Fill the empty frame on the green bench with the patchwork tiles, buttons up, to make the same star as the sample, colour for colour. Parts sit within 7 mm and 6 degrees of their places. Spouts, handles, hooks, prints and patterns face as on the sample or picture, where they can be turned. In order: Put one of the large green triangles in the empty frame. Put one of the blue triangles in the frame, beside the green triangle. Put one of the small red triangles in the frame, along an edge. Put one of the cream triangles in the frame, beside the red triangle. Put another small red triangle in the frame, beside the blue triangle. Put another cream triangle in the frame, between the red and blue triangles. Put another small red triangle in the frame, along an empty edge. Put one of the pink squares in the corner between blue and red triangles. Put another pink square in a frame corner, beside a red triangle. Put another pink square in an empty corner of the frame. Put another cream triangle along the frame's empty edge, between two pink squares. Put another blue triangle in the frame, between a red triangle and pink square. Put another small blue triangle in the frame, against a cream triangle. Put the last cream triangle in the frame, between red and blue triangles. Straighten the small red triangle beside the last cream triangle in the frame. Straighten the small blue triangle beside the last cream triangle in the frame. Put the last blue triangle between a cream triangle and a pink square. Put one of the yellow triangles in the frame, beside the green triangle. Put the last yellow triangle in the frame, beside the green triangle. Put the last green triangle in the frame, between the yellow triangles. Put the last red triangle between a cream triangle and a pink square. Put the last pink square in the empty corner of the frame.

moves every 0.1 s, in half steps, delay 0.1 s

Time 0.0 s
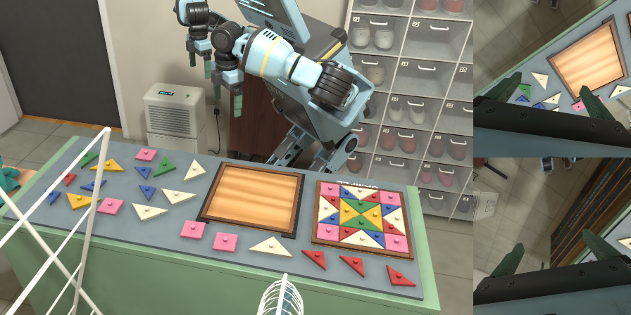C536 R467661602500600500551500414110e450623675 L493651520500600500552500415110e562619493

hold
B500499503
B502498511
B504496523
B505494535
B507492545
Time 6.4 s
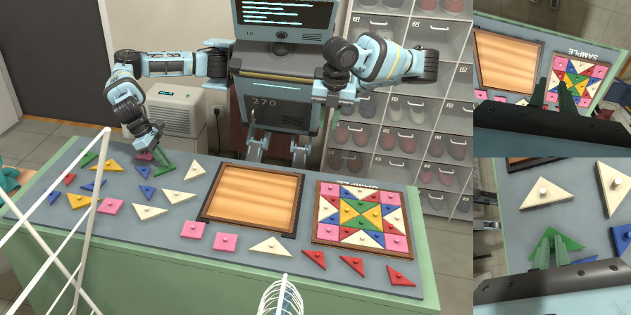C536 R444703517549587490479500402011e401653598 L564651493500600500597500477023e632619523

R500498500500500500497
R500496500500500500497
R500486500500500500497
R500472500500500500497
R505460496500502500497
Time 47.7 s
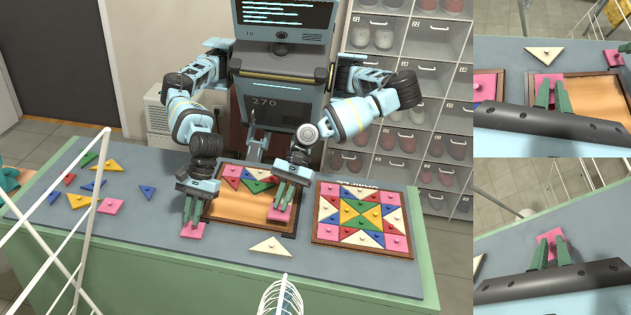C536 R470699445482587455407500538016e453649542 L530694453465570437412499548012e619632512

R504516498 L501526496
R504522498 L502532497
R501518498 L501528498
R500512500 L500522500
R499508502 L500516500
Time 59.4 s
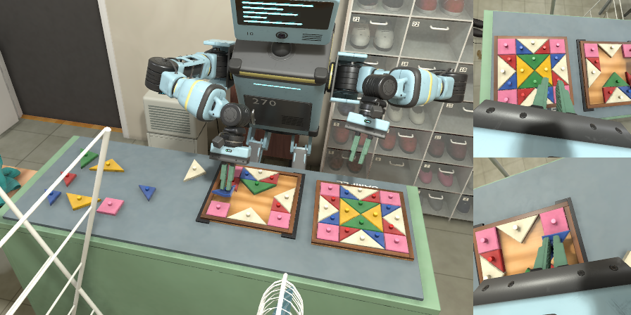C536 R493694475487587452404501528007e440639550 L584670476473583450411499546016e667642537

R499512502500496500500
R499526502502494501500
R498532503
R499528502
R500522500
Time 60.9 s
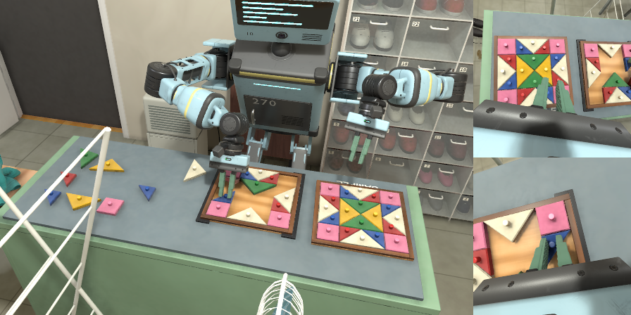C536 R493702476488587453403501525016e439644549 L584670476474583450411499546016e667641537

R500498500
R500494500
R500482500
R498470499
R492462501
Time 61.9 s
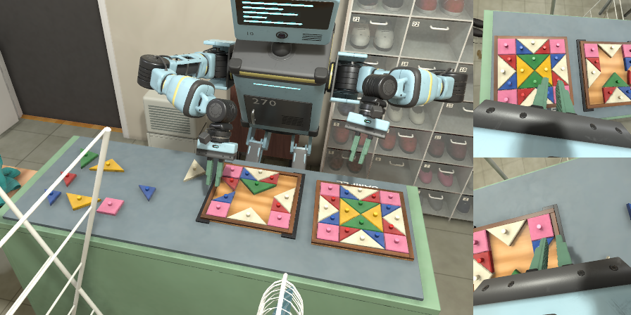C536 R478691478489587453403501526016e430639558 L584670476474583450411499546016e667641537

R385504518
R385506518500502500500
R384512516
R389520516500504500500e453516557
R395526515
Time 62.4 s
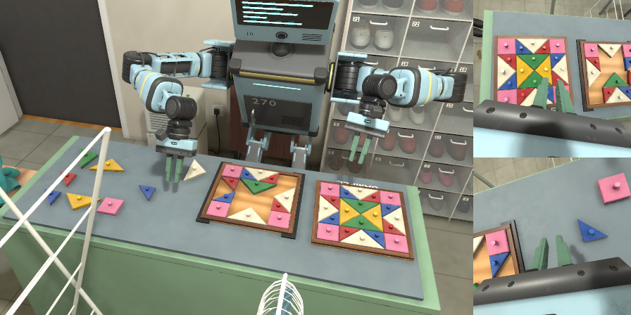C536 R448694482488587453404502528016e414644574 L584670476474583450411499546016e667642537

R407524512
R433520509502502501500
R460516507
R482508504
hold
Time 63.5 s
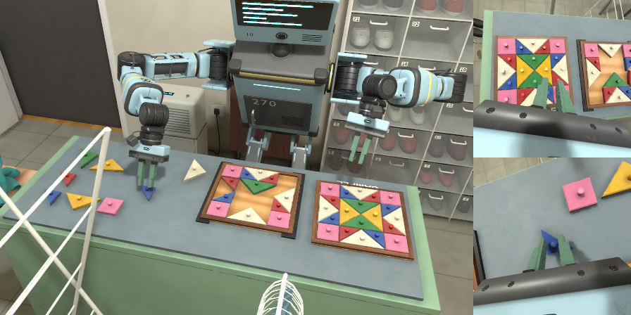C536 R432701484487587453404501529023e409649580 L584670476474583450411499546016e666642537

R500512500
R502510501
hold
R500502500
hold
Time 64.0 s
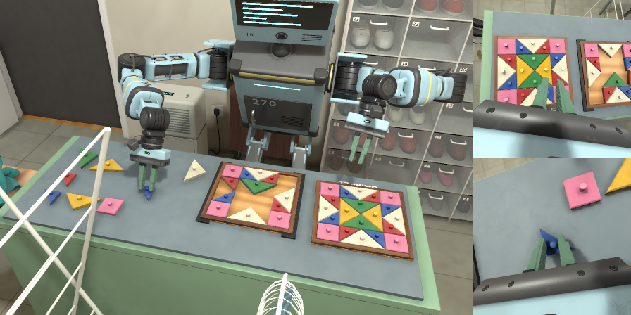C536 R432703484487587453404501529023e409650580 L584670476474583450411499546016e666642537

hold
R500500500500500500484
hold
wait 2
R500500500
R500498500500500500497
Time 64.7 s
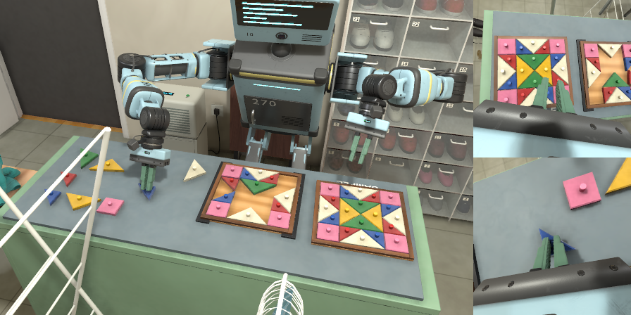C536 R432703484487587453404501529008e409650580 L584670476474583450411499546016e666642537

R500488500
R500472500
R504460501500498500500
R513456500500494500500e504474501
R534460498500486500500e506478495
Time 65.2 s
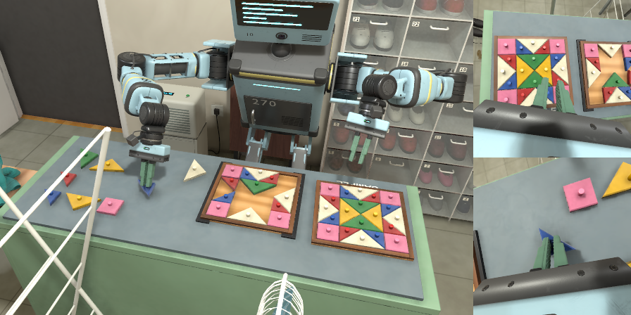C536 R433697484487587453404501528008e409646581 L584670476474583450411499546016e666642537

R564468499500474500500e509486489
R593482501500462500500e512494481
R613490501500454500500e516494477
R622498503500450500500e523492467
R624500502500448500500
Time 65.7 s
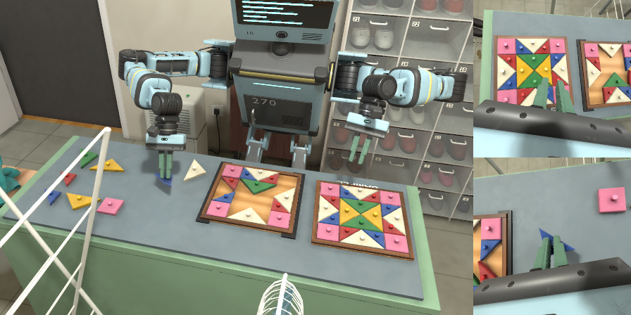C536 R455691484502587451400501497008e413644575 L584670476474583450411499546016e667641537

R624500502501446498500
R624500502501446498500
R626500504500448500500
R626502504500448500500e547498448
R623500504500448500500
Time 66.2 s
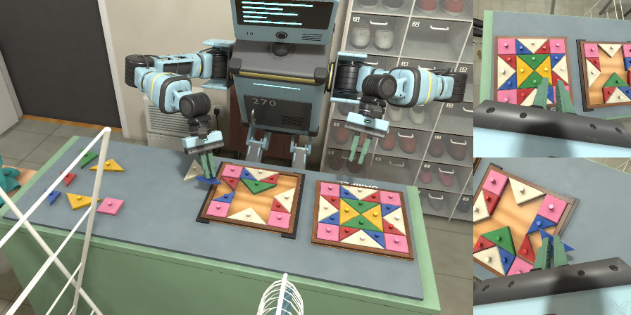C536 R489691485525587458413501450008e423644562 L584670476474583450411499546016e666641537

R623500504500448500500
R623504504501448498500
R623508504501448498500
R619512506500450500500
R608512505498454499500
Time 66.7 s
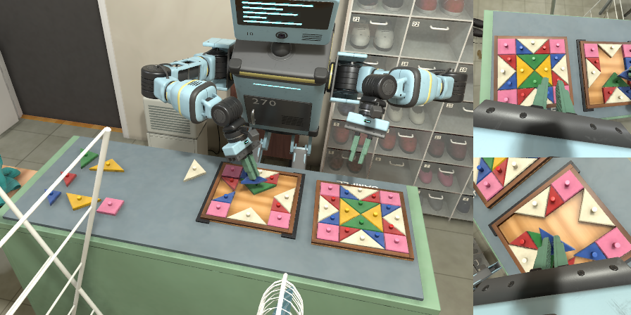C536 R522692486542588476447501415008e441648547 L584670476474583450411499546016e666641537

R588512504498462499500
R556510503500474500500e547508478
R529506502500488500500
R510502500500496500500
hold
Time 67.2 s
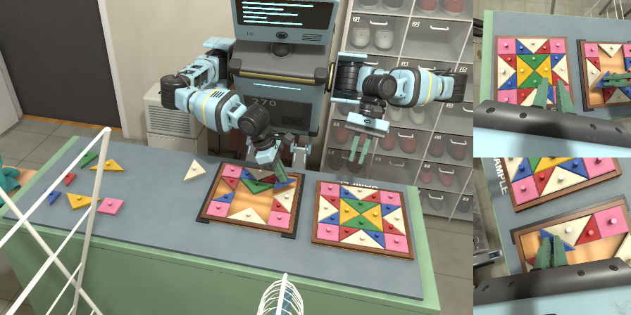C536 R539695487546587486470501405008e452650542 L584670476474583450411499546016e666641537

hold
hold
R500512503498496499500
R499524504498492499500
R498530503
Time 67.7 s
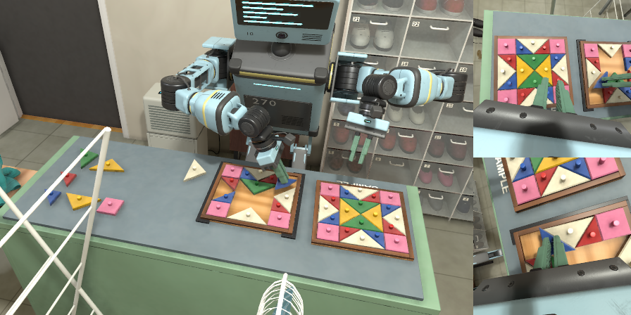C536 R539697487547587487473501404008e452652542 L584670476474583450411499546016e667642537

R499528502500498500500
R502522501
R500514500
R500506500
hold
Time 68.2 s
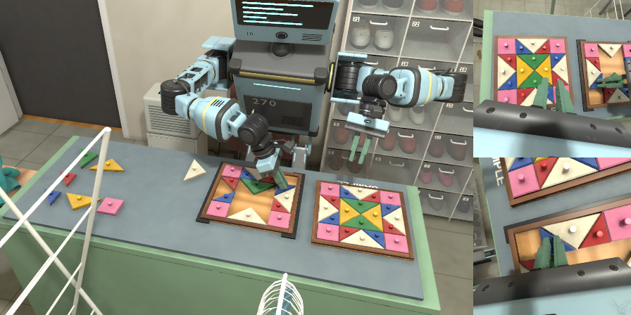C536 R538702488547587488474501404008e451655542 L584670476474583450411499546016e667642537

R500502500
hold
R500502500500500500508
hold
hold
hold
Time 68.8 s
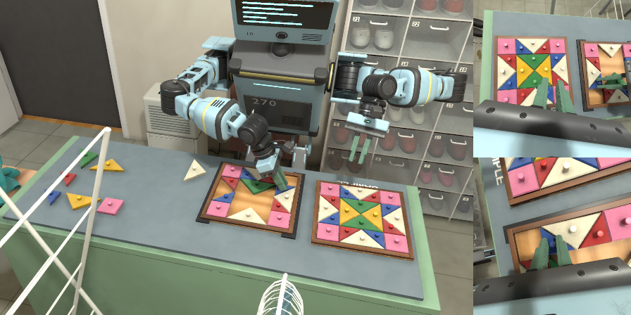C536 R538702488547587488474501404016e451655542 L584670476474583450411499546016e667642537

hold
R500498500
R500494500
R500482500
R498470499
R492462501
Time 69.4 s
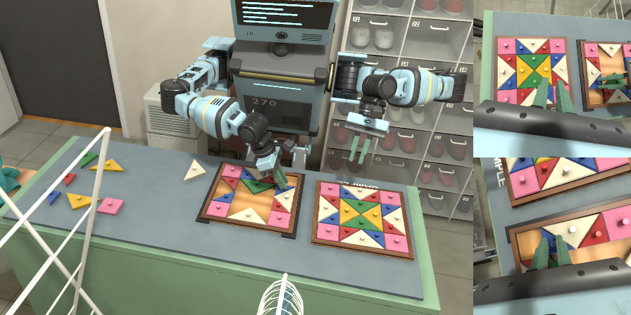C536 R538699488548587487474501404016e451653542 L584670476474583450411499546016e667642537

R481462505500502500500
R456468514500506500500
R432476523500508500500
R408488530500510500500
R398496535500512500500e412494556
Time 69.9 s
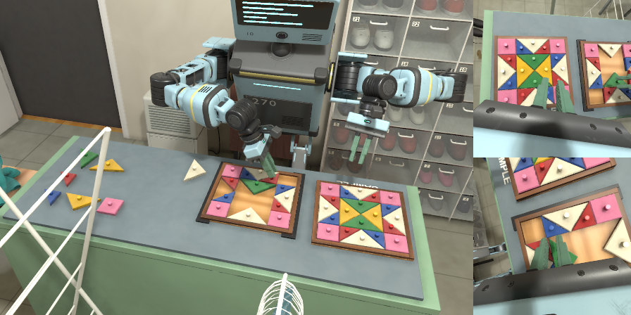C536 R524691492547587484468500405016e438650549 L584670476473583450411499546016e667642537

R392500535500514500500e410492564
R392500535500512500500
R389502536503512500500
R391504537503514500500
R391512537500514500500
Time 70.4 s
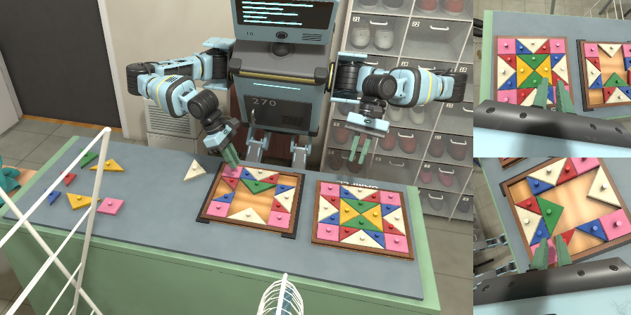C536 R495691502545587479457501410016e416651568 L584670476474583450411499546016e667641537

R392520535500512500500
R399526533502512501500e452516579
R411526530502510501500e463512570
R436522521500508500500e475506552
R460516512500504500500e486506535
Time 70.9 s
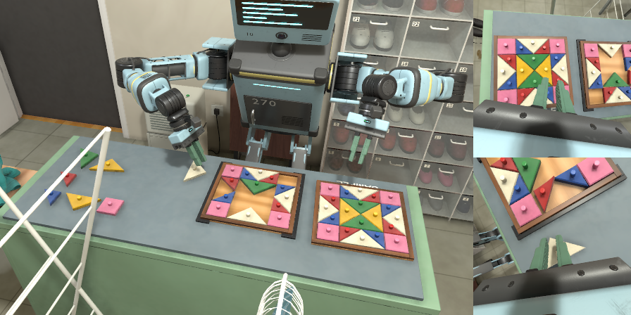C536 R471697510543587474448500415016e404655588 L584670476474583450411499546016e666642537

R481508505
hold
hold
hold
R503508500500500500507
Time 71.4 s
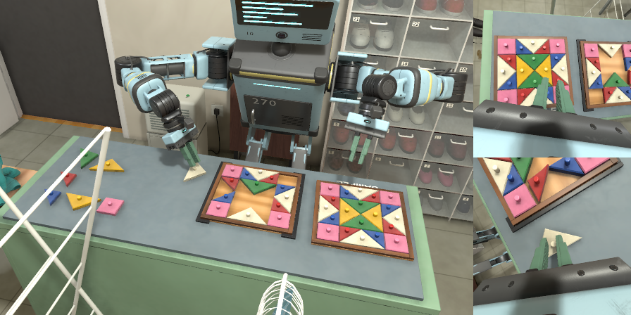C536 R468698511542587474447500415016e404656590 L584670476474583450411499546016e667641537

R503516500
R503518500
R500516500
R500514500
R500510500
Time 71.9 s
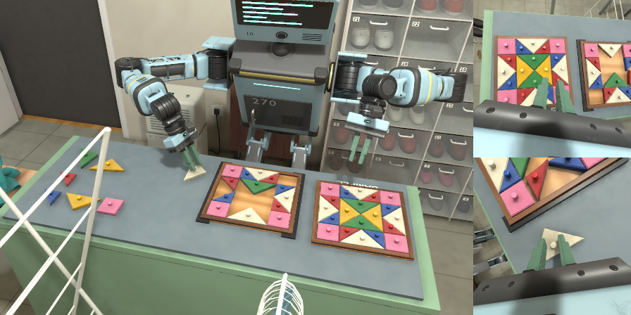C536 R469702511542587474447501415023e404657590 L584670476474583450411499546016e667641537

R500506500
hold
hold
hold
R500500500500500500486
hold
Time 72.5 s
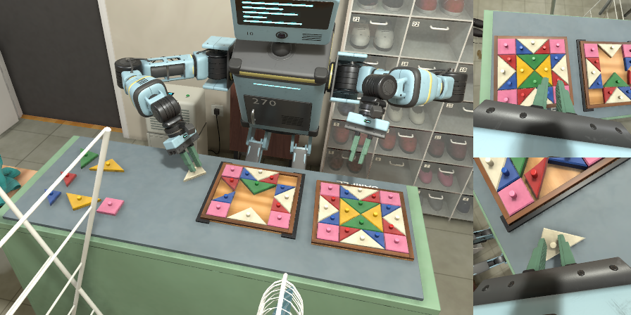C536 R469703511542587474447501415017e404657590 L584670476474583450411499546016e667641537

hold
hold
R500498500
R500496500500500500497
R500486500500500500497
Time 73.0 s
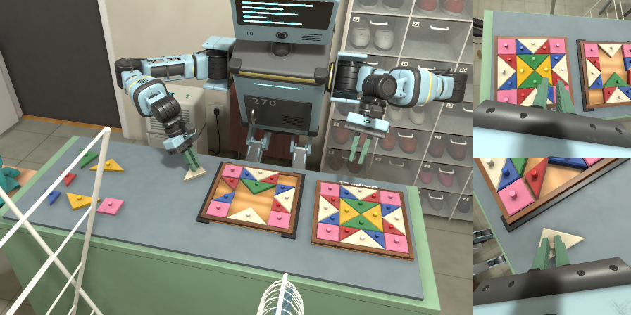C536 R469703511542587474447501415011e404657590 L584670476474583450411499546016e667641537

R500472500500502500497
R502460497500502500497
R509456492500500500497
R521460479500500500497
R539470462500500500497
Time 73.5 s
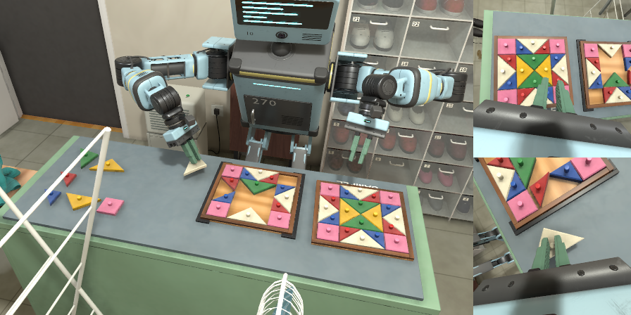C536 R471693509542587474447500415011e405654587 L584670476474583450411499546016e667641537

R556484444500500500497e535482431
R567498433500500500497e547484420
R569508430500502500497
R566514434500502500497
R553512447499502502497
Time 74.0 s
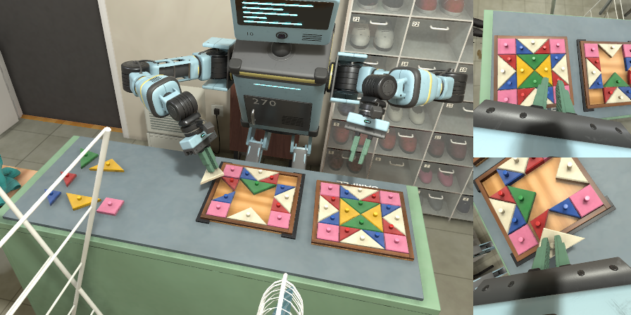C536 R487693492542587474446501416011e417651567 L584670476474583450411499546016e666642537

R535510464499502502497
R519506482498500499504
hold
R500500500500500500500
hold
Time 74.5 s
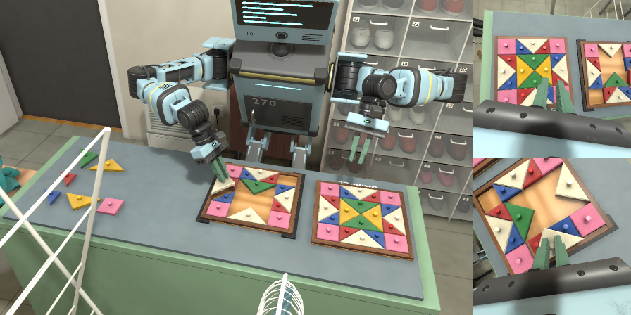C536 R492694487542587474446501416011e422652562 L584670476474583450411499546016e666642537

hold
R501512498
R501526498500498500500
R500532500
R500528500
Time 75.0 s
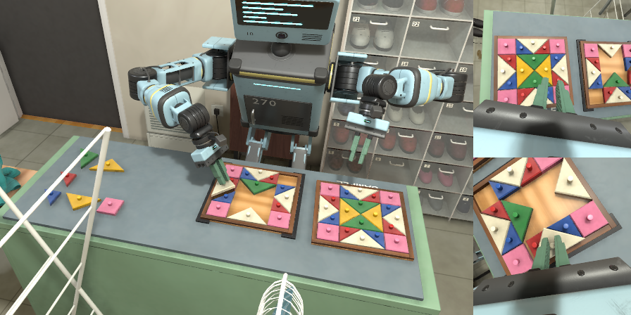C536 R493699487542587474446501416011e422654561 L584670476474583450411499546016e667642537

R500522500
R502516501
R500508500
hold
hold
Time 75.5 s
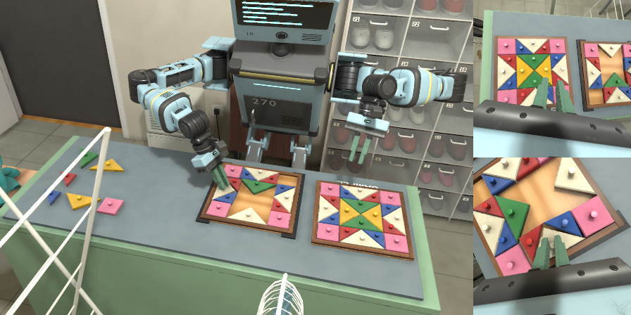C536 R493702487542587474446501416011e422656561 L584670476474583450411499546016e667642537

R500502500500500500510
R500502500500500500505
R500500500
hold
hold
